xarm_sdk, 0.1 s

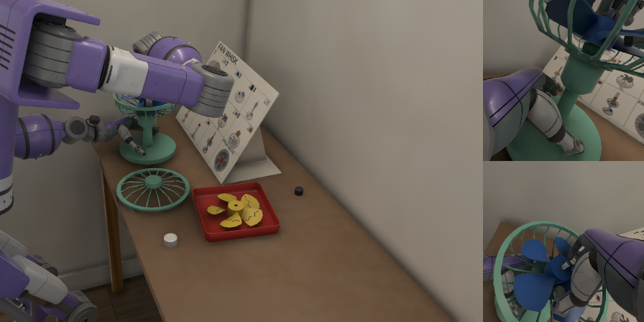R 467 48 171, 0 0 -100, 70 71 0, 34, tips 15 13 109, 15 81 110, 6 43 72, -10 40 65. L 461 51 41, 51 -71 -49, -86 -48 -19, 96, tips 18 7 123, 21 -106 124, 4 -106 125, -12 -107 122. Base. Camera -382 -994 822, 66 53 -53, 66 -75 7
right.set_servo_cartesian([467.4, 48.3, 170.6, -179.9, -0.3, 135.3])
right.set_gripper_position(300)
right.move_thumb(15.2, 13.0, 109.4)
right.move_index(15.3, 80.5, 110.2)
right.move_middle(6.2, 43.3, 72.4)
right.move_ring(-10.0, 39.9, 64.7)
left.set_servo_cartesian([461.2, 50.8, 40.9, -159.1, -58.0, -78.6])
left.set_gripper_position(850)
left.move_thumb(18.0, 7.1, 123.1)
left.move_index(21.1, -105.7, 124.2)
left.move_middle(4.1, -106.2, 125.3)
left.move_ring(-12.4, -106.9, 121.7)
base.move(0.0, 0.0, 0.0)

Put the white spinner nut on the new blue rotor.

right.set_servo_cartesian([467.4, 48.3, 177.6, -179.9, -0.3, 135.3])
right.set_gripper_position(303)
right.move_thumb(15.0, 12.7, 109.7)
right.move_index(15.3, 80.9, 110.1)
right.move_middle(6.2, 43.8, 74.1)
right.move_ring(-10.0, 40.1, 65.3)
left.set_servo_cartesian([460.2, 50.4, 36.3, -159.5, -57.7, -78.4])
left.move_thumb(10.0, 7.1, 122.1)
left.move_middle(4.0, -106.2, 125.3)
left.move_ring(-14.6, -104.9, 122.1)
base.move(-0.1, 0.0, 0.0)
